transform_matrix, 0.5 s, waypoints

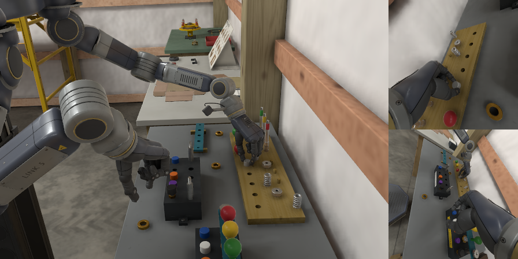R 362 -294 213, 0 0 -100, 47 88 0, 17, tips 15 24 124, 15 69 125, 7 43 74, -10 40 66, -21 39 59. L 619 98 39, -1 0 -100, -71 71 0, 7, tips 15 -32 125, 15 -64 126, 6 -43 74, -10 -40 66, -21 -39 59. Base. Camera 481 -848 598, -2 90 -43, 100 1 -4
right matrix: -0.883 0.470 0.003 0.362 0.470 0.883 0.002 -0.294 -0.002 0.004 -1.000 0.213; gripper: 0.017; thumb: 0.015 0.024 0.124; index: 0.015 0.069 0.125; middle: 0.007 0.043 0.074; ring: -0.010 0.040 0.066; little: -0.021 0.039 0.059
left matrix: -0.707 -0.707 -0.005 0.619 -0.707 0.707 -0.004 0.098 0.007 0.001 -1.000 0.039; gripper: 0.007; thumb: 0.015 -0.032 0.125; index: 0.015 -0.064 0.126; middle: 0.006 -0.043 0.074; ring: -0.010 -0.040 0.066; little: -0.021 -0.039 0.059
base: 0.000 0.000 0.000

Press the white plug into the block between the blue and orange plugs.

right matrix: -0.883 0.470 0.003 0.362 0.470 0.883 0.003 -0.294 -0.001 0.004 -1.000 0.213; thumb: 0.016 0.024 0.124
left matrix: -0.707 -0.707 -0.005 0.619 -0.707 0.707 -0.004 0.098 0.006 0.001 -1.000 0.038; gripper: 0.000; thumb: 0.018 -0.060 0.113; index: 0.020 -0.035 0.114; middle: 0.006 -0.043 0.069; ring: -0.010 -0.040 0.061; little: -0.020 -0.041 0.055
